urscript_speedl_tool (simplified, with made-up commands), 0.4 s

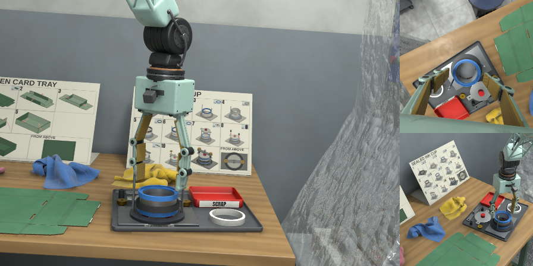R -74 340 1204, 0 100 0, -86 0 52, 111. Camera 451, 1 18 98, 100 -7 0

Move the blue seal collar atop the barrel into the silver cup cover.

speedl(in_tool([0.001, 0.001, 0.026, 0.00, 0.00, 0.00]), a=5)
rq_move(94)
